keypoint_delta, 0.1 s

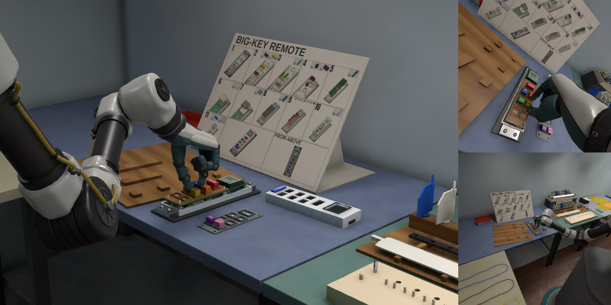R -70 521 1386, 4 100 4, 77 -5 64, 6, tips 16 32 125, 16 62 126, 7 44 74, -10 40 66, -22 39 59. Base. Camera 582, 0 32 95, 100 1 0

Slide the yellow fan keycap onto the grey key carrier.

R500502500496500498503499504t500499500i500501500m500500500r500500500l500500500 B500500500
